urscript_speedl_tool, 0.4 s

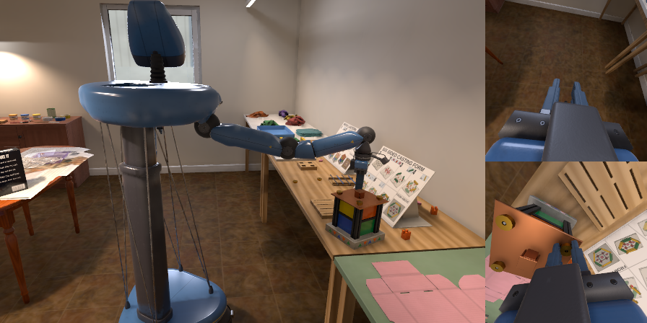R 507 526 1264, 0 100 0, 42 0 91, 22. L -548 467 2028, -2 65 76, 100 0 3, 26. Base. Camera 1523, 0 31 95, 100 -1 0

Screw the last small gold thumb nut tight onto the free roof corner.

speedl(in_tool([-0.002, 0.003, 0.000, 0.01, -0.01, 2.04]), a=5) # right
rq_move(222) # right
speedl(in_tool([0.000, 0.000, 0.000, 0.00, 0.00, 0.00]), a=5) # left
rq_move(185) # left
set_base([0.000, 0.000, 0.000])
